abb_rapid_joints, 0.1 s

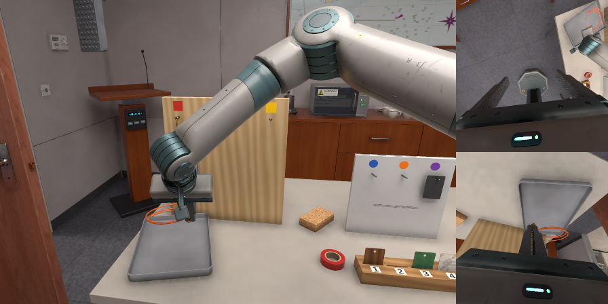R joints -61 144 33 94 80 -69 -55, 690 -478 138, 19 -54 -82, 94 34 0, 4. L joints 141 -8 -125 48 -27 100 -135, 597 -69 539, 0 0 -100, 0 -100 0, 128. Torso joints 682. Camera 381 88 521, 32 -89 -32, -94 -34 -1
T_ROB_R: MoveAbsJ [-61.2,143.8,33.0,93.6,79.8,-68.7,-55.0], vmax, fine, tool0;
T_ROB_R: g_MoveTo 3.5;
T_ROB_L: MoveAbsJ [141.0,-8.1,-125.3,48.0,-27.4,100.2,-135.1], vmax, fine, tool0;
T_ROB_L: g_MoveTo 128.0;
Set_torso [682.4];

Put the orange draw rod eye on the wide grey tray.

T_ROB_R: MoveAbsJ [-61.6,143.9,32.9,93.4,79.6,-68.4,-54.7], vmax, fine, tool0;
T_ROB_R: g_MoveTo 0.1;
T_ROB_L: MoveAbsJ [141.0,-7.8,-125.5,48.9,-27.3,99.4,-135.0], vmax, fine, tool0;
Set_torso [658.7];
